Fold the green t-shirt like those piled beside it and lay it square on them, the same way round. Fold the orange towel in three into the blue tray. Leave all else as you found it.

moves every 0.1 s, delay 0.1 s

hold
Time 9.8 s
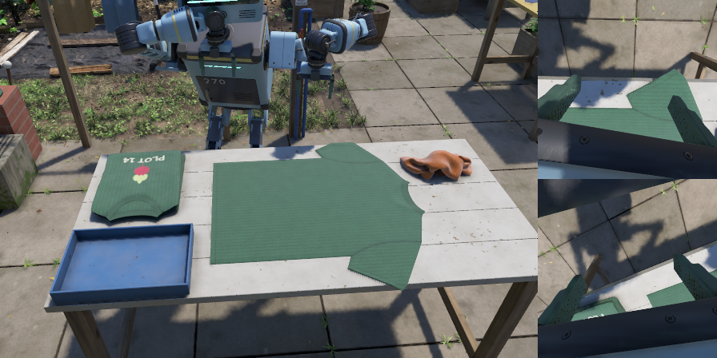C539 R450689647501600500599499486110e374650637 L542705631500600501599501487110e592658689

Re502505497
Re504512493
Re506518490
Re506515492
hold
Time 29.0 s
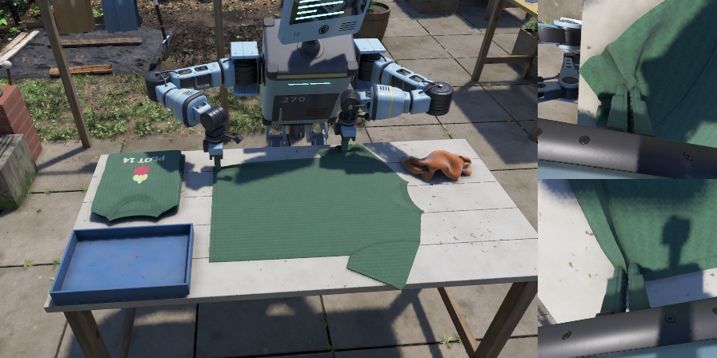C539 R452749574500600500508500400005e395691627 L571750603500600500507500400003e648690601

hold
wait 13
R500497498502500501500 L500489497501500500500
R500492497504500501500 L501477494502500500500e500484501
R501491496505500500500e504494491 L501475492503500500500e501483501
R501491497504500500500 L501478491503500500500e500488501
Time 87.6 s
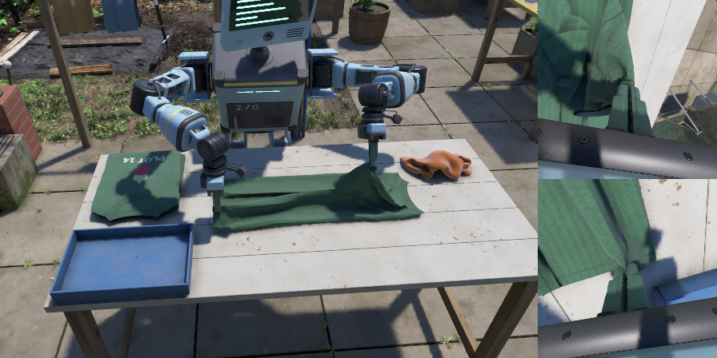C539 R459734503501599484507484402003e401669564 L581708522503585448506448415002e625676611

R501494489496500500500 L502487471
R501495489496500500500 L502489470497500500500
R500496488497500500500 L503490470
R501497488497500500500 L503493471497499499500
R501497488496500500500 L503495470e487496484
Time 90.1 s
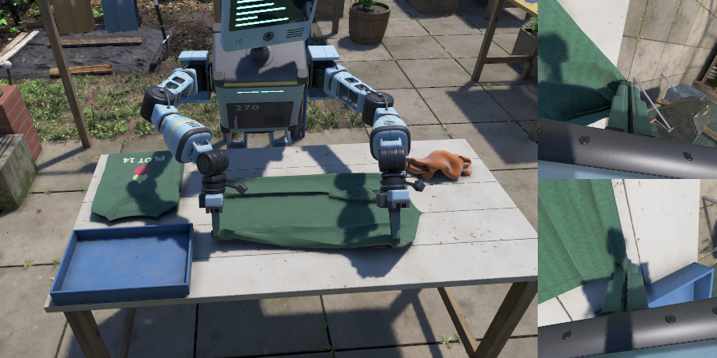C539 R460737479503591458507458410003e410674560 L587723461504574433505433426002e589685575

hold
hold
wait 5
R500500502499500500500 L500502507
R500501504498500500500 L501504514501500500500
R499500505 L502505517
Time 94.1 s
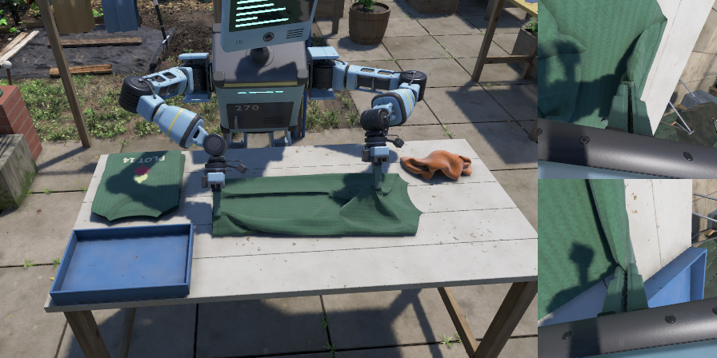C539 R459737500504576436506435424003e392668568 L586728520505581441506441420002e628685615

hold
hold
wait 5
R499500503499500500500 L499502508
R498501506498500499500e497498502 L499504516
R498501508498500499500 L499505519
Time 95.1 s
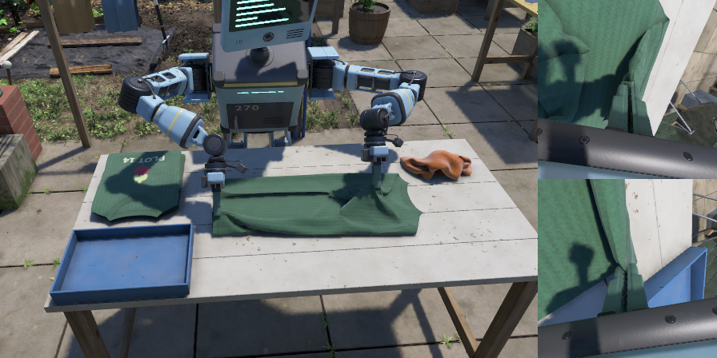C539 R459738501504576435505435424003e391668568 L585729523505581441506441420002e628685616

R498501507498500500500 L499505519
R498502507498500500500 L499505518
R498502507497500500500 L499505518
R498502507497500500500 L499505518
R498502507498500500500 L499505518
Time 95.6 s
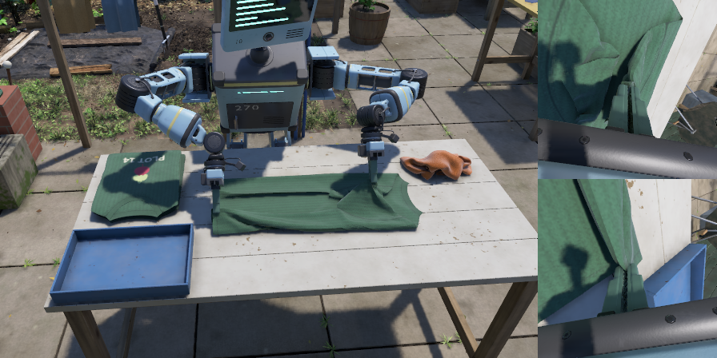C539 R458739505505573431505431428003e388669569 L585732534504581441506441420002e632687625

R498503506498500500500 L499507516
R499505506 L499509514
R499506505499500500500 L500509513
R499506505499500500500 L499509513
R498506506 L499509513
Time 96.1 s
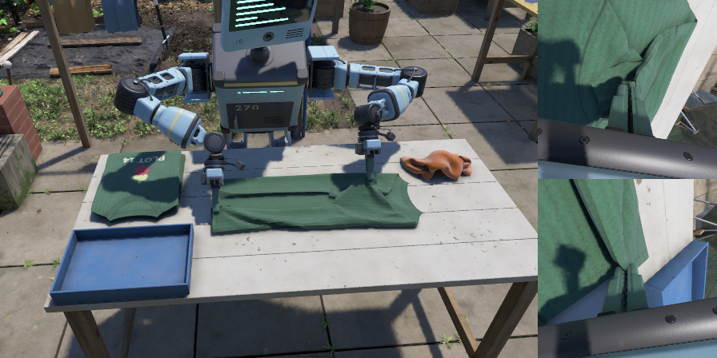C539 R457741508505571430505430429003e387670569 L584736541504581441506441420002e633688630

R499505506498500500500 L499509512
R499505505 L499509513
R499506505 L500508512
L499505507
L500502502
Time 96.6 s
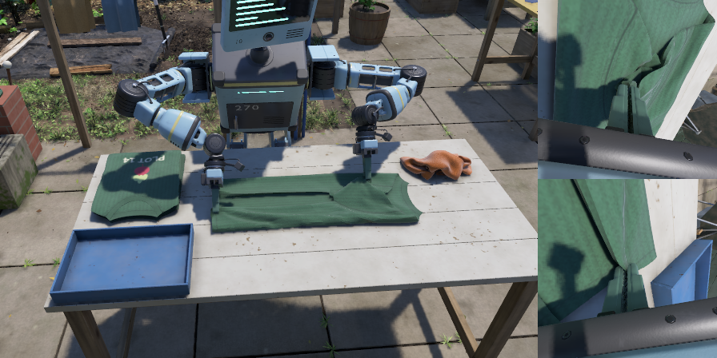C539 R456744511505570429505428430003e386673569 L584740548504581441506441420002e634690636

hold
L500500500
R500500500499500500500
hold
hold
hold
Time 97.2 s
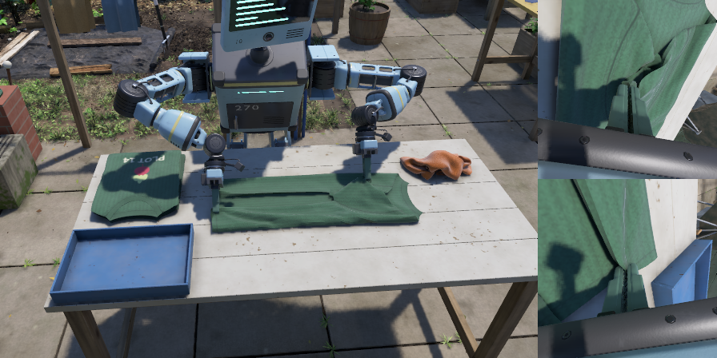C539 R456744511505569428505428431003e386673569 L584740548504581441506441419002e634690636

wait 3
R500501500502500500500 L500503500502500500500
R500502500504500500500 L500506501504500500500
R500502499504500500500 L500507501505500500500
R500502499505500500510e505495499 L500506501505500501510
R500501500507500501509 L500503501505500501500
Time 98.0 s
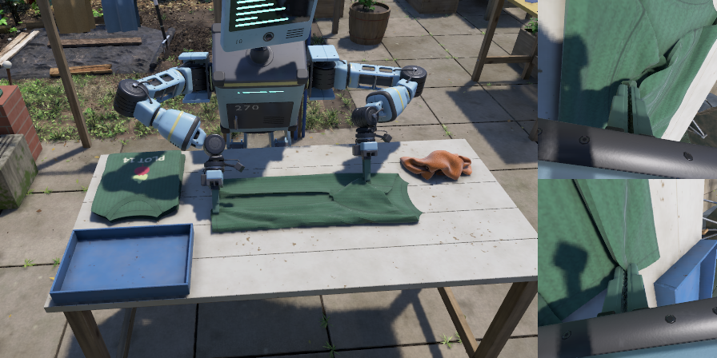C539 R456745511505572431505431428003e386672569 L584742549504584445506445417002e634690635

R500499502508500501519 L500500501506500500520
R499498502509500501500 L500499501507500500500
R500498502510500501500 L500499502507500500500
R500500504511500500500 L499500504508500501500
R500501506512500500500 L499501506510500501500
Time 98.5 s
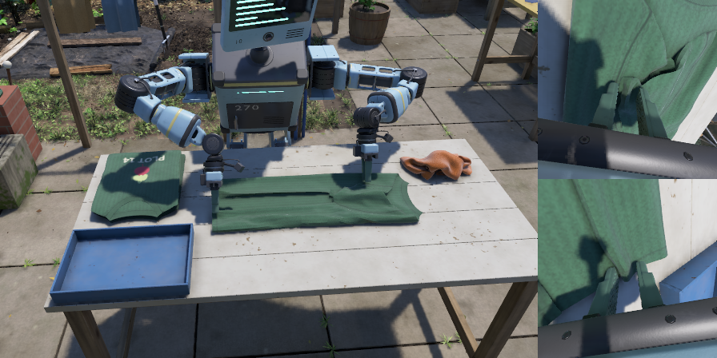C539 R456744512503582443506443418024e388668569 L584743549504589455506455411024e633689631

R499501507512500501500 L500502507510500501500e497494490
R499502507512500501500 L500502507510501501500
R500502507512500501500e506497498 L500501507510500501500
R500502507513500501500e508497497 L499501507510500500500
R500500507513500501500 L499501506510500500500
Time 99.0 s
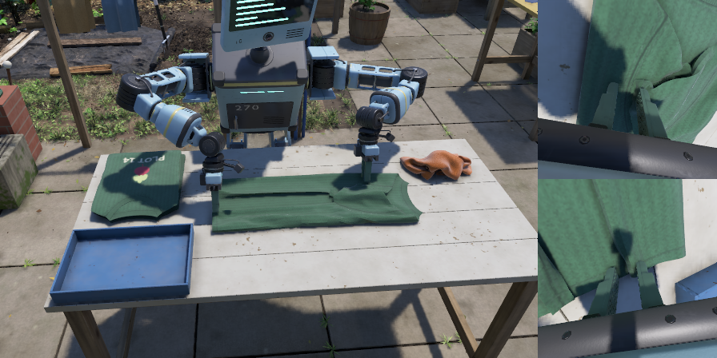C539 R456745515502593464507464407024e390667569 L583744553502596473507473404024e632687627

R500501508512500500500 L499502507510500501500
R499501509511500501500 L500501508509500501500
R499501511510500501500 L500500509507500500500
R499501513509500500500 L499500509506500500500
R499501513509500501500 L499500509506500500500
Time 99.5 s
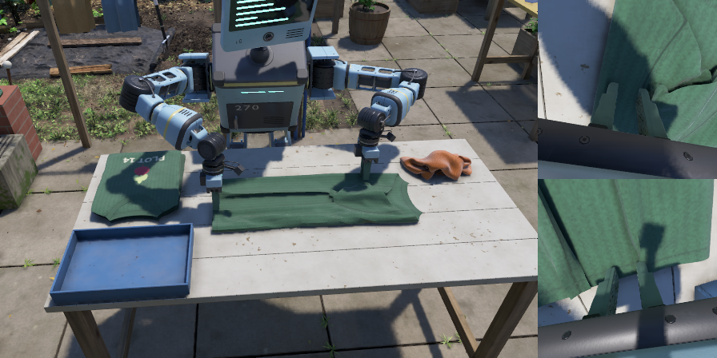C539 R456746520501599485507485401024e393668567 L583744557501599490507490401024e631686623

R499500513509500501500 L499500509506500501500
R499498512508500500500 L499498508506500501500
R499486509505500500500 L498488503
R499474506 L496476497
R500468504 L495471495
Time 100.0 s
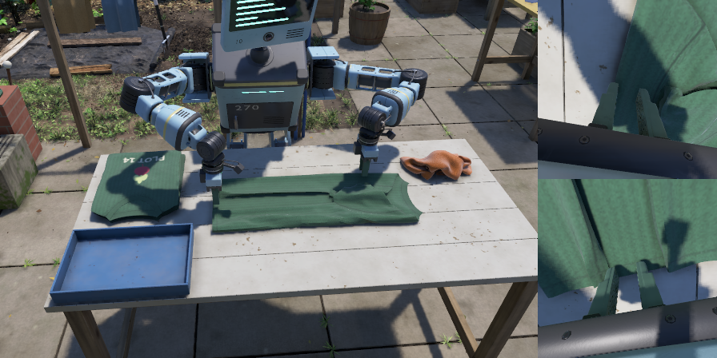C539 R455743526500600500507500400024e392668567 L582742561500600500507500400024e630686621

R500468504e499484506 L495470494
R500469505e499482507 L495471495
R500471505 L496472495
R500482502 L497483497
R500494500 L499495499
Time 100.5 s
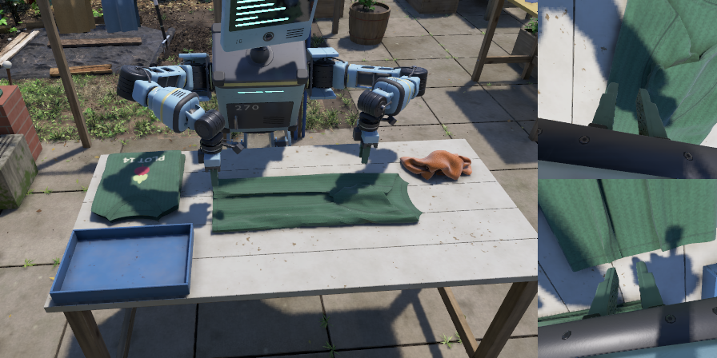C539 R455725529500600499507499400024e391659571 L580725558500600499507499400024e628680617

hold
R500500500
B501499500
B508495500
B519487500
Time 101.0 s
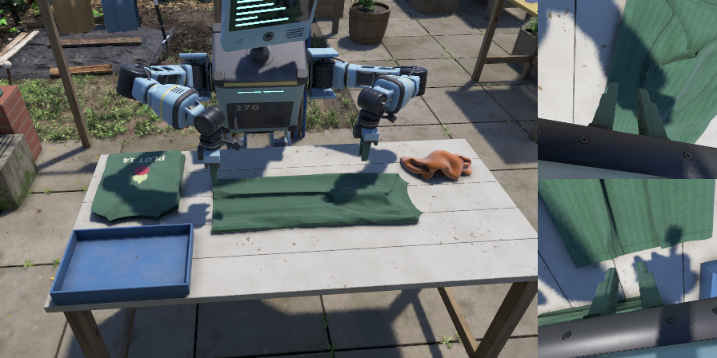C539 R455724529500600499507499400024e390659570 L579724557500600499507499400024e627680615

B529480500
B532477500
B528481500
B516489500
hold
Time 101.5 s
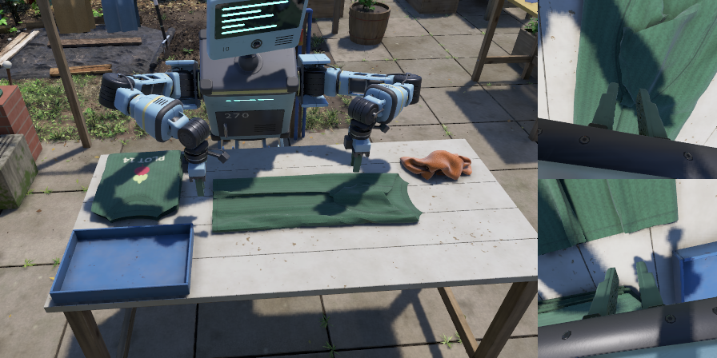C539 R445725513500600500507500400024e382659557 L570725541500600500507500400024e619680602

hold
hold
hold
hold
hold
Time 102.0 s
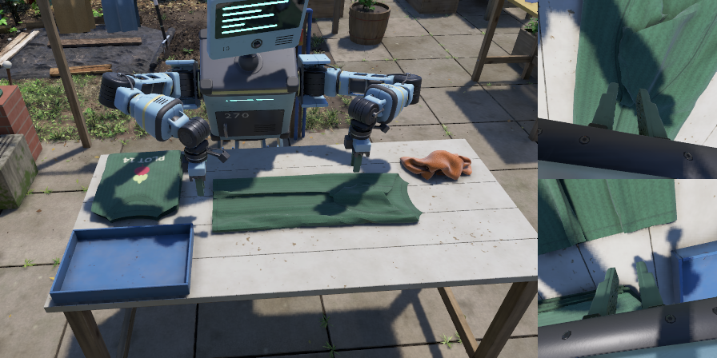C539 R446725513500600500507500400024e381659556 L570724542500600500507500400024e619680601

L500500500
hold
hold
hold
R501501499500503500500 L492501501500503500500
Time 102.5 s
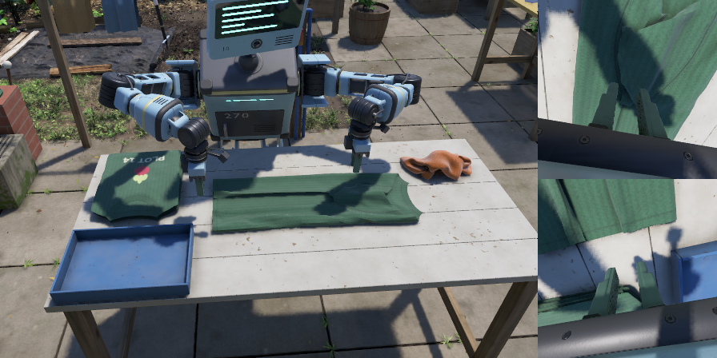C539 R446725513500600500507500400024e381659556 L570725542500600500507500400024e619680601

R502501499500507500500 L483501501500507500500
R503502498500509500500 L479502501500509500500
R503502498500509500503 L476502502500509500503
R503503498500510500500 L474502502500510500500
R503503498500511500500 L472502502500511500500
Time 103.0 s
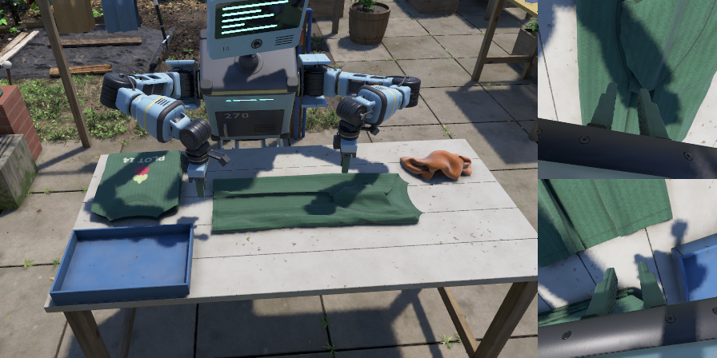C539 R447725513500600500493500400027e383659555 L560725543500600500493500400027e616680596

R504503497500512500500 L470503502500512500500
R504502497500513500500 L468503503500513500500e487496480
R504503497500513500500 L467503503500513500500e485494479
R504503497500513500503 L465503502500514500500e483496477
R504503497500514500500 L464503502500514500503e479496475
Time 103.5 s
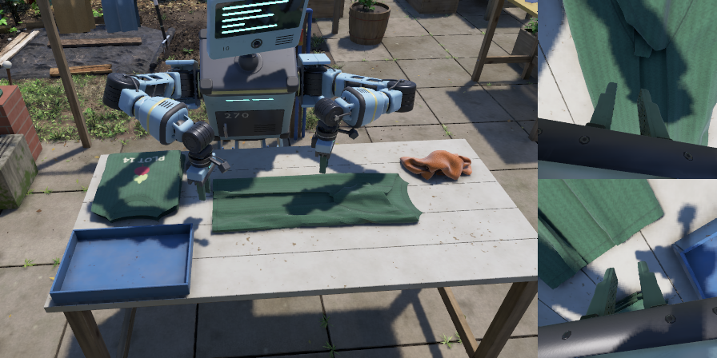C539 R449727511500600500469500405027e385659554 L542727544500600500469500405027e609678585

R505503497500515500500 L463503503500514500500
R505503497499515500500 L462504503500515500500
R505504497499515500500 L461504503500516500500
R505503496500516500500 L461503503500516501500
R505503497500516500503 L461503503500516501503e470499477
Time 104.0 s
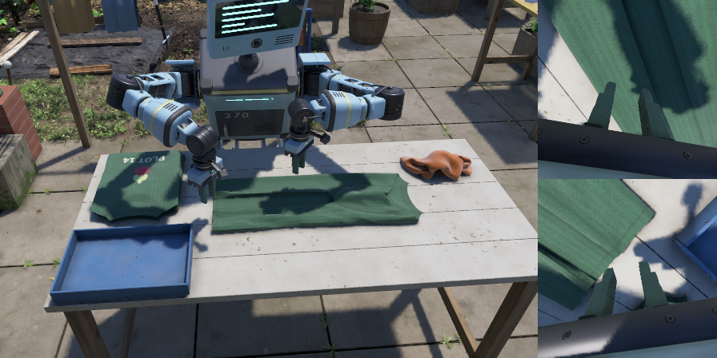C539 R452729509500600500443500418030e389658553 L521729546500600500443500418030e596677570

R505503497500516500500e508497499 L461504503500515500500e467497478
R505503496500515500500e509496499 L460503503500515500500e465498479
R505503496500515500500 L461503503500516500500e465499482
R505504497500515500500 L461503503500516500500
R504504497500515500500 L462504503500515500500
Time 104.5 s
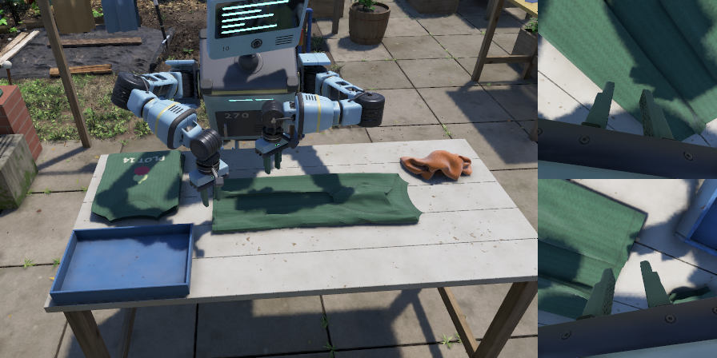C539 R454730507500600500421500439033e393657551 L499731547500600500421500439033e577677559

R504504497500515500504 L463504503500515500503
R505503497500515500500 L464503502500514500500
R505503497500514500500 L465503502500514501500
R504503497499513500500 L466503503500513501500e467500494
R504502498499513500500 L467503503500513500500e469498496
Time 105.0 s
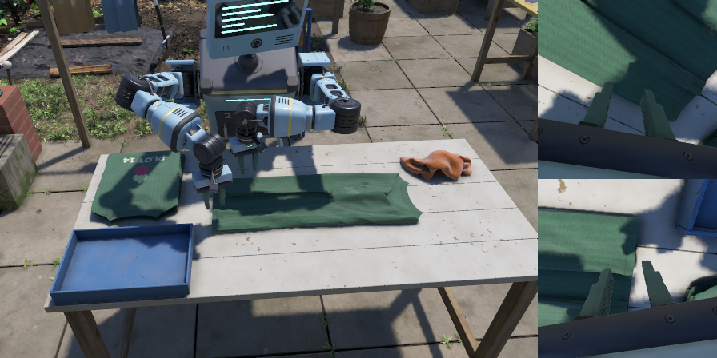C539 R457733506500600500407500463037e397658550 L479733549500600500407500463036e558678552

R504502498500512500500 L469502503500512500500
R504503497500511500503 L471502502500511500503
R503504498500510500500 L474504502500510500500
R503501498500510500500 L476502502500510501500
R503501498500509500500 L479501502500509501500
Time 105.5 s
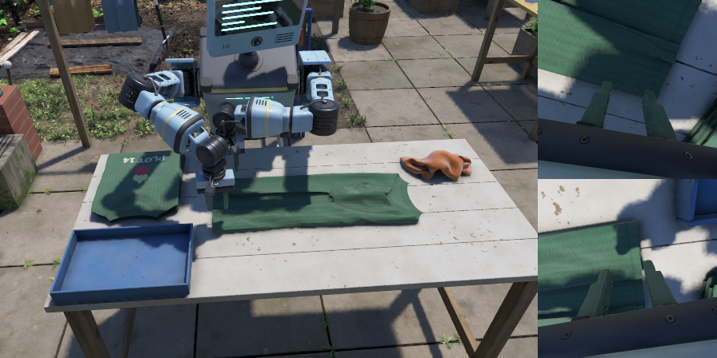C539 R459734504500600500401500484040e400657550 L463734550501600500401501484039e541679551

R502502499500507500500 L482501501500507500500
R501501499500504500500 L489501501500504500500
hold
hold
hold
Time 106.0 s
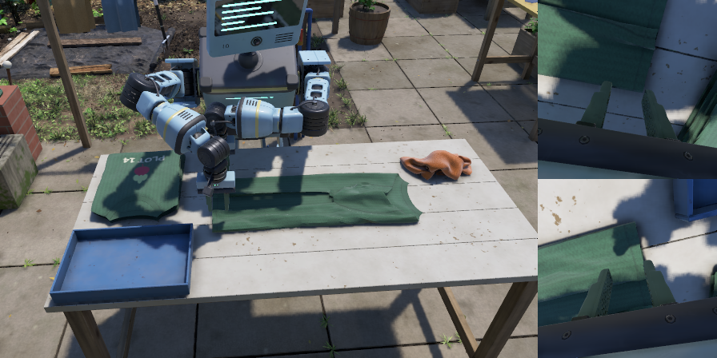C539 R460734504500600500400500493040e401657549 L456734551500600500400500493039e533680551

R502506499500500500503 L500506498500500500503
R503512498500500500504 L500513497500500500505
R504514497 L500515497
R504513497 L500514497
R504513497 L500514497
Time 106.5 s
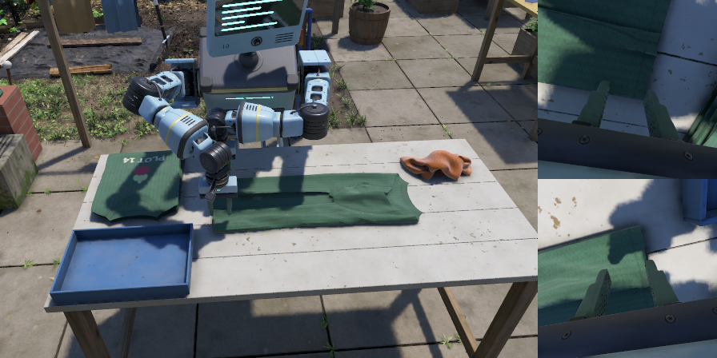C539 R461739503500600500400500493044e403659548 L457740549500600500400500493044e533682551

R503512497 L500514498
R502511499 L500511499
R501509500500500500503 L500509499
R500508500 L500508500
R500508500 L500508500
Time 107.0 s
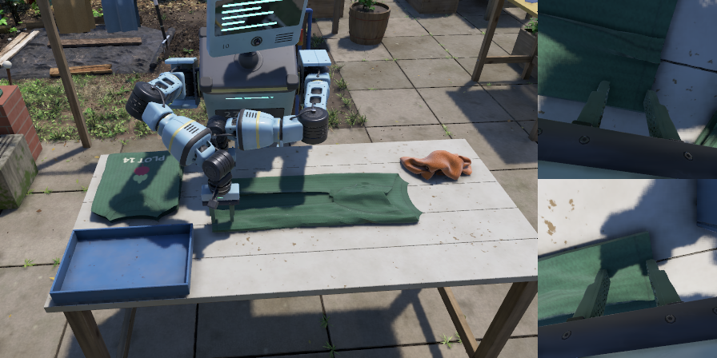C539 R462745502500600500400500493047e405663546 L457746549500600500400500493044e533686551

R500508500500500500497 L500508500
R500508500 L500507500
L500504500
L500502500
hold
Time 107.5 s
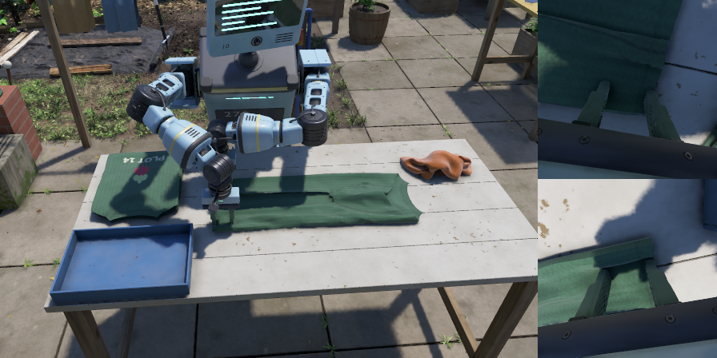C539 R462748502500600500400500493044e405665546 L457749549500600500400500493044e533688551

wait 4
R500502500500500500495 L500502500500500500495
R501502500 L501502500
R502501500500500500490 L502502500500500500490
R502501500 L503502500
R502502500500500500494 L503502500500500500493
R503502500 L503502500
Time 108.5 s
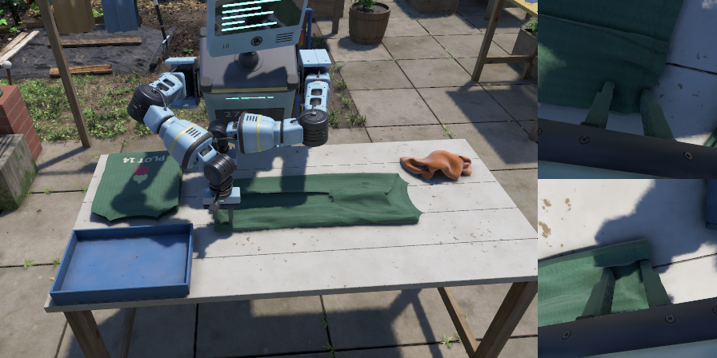C539 R463748502500600500400500493034e406665546 L457749549500600500400500493034e534689551

R503501500500500499493 L503502500500500499494
L503502500
R502502500500500500495 L502502500500500500494
R503501500 L503502500
R503501500500500500493 L503502500500500500493
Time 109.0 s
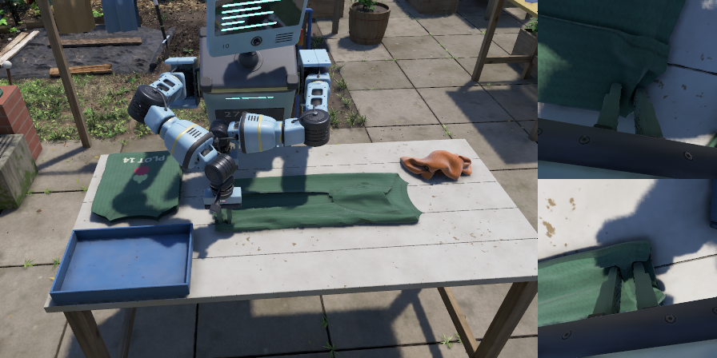C539 R464748502500600500400500494017e406665546 L458749549500600500400500493017e535689550

L503502500
R502501500500499500497 L503502500500500499495
R503501500 L503502500
R503501500 L503502500
R503501500 L503502500
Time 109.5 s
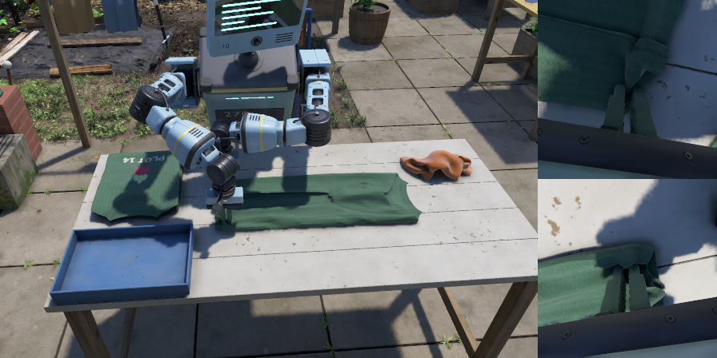C539 R465748502500600500400500493006e407666545 L460749549500600499400500493009e536689550

L503502500
R501501500
hold
hold
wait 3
R500499500500500500505
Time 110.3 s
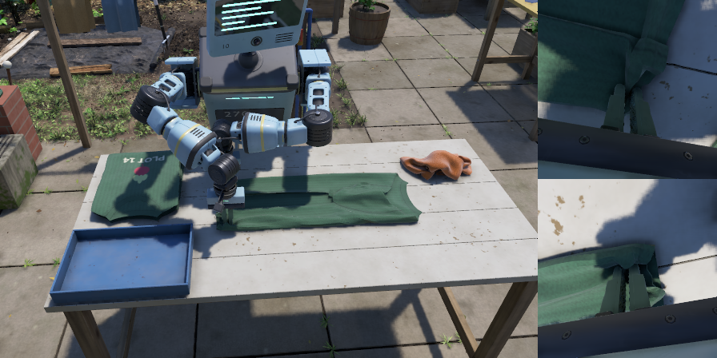C539 R466748502500600500400500493006e408666545 L460749549500600500400500493009e537689550

R500497500500500500509
R499495500
R498495500500500500513
R497497499501500498500
R496498499501500497512
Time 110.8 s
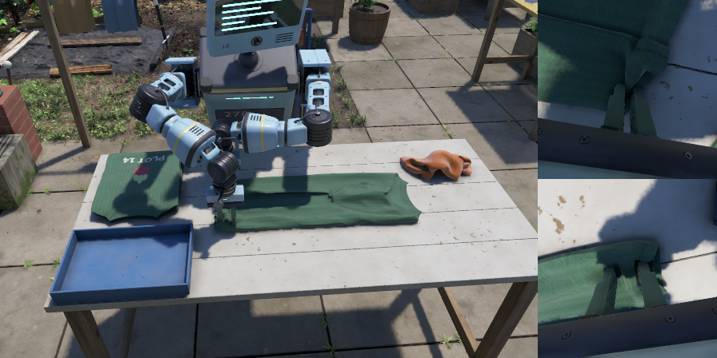C539 R466746502500600500400500493028e407665546 L460749549500600500400500493009e537689550

R495499500500501496500
R496499500500500496512
R496500499500500496500
R496500500500500497500
R497500500500500498500
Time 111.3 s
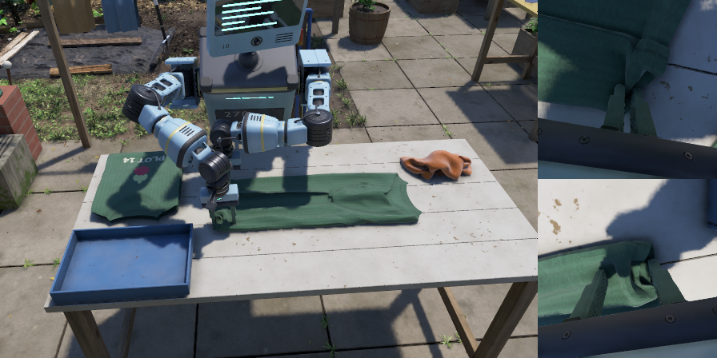C539 R463746502508600500401508493052e402665546 L460749549500600500400500493009e537689550

hold
R500502500
R501504500
R500505500
R500505499
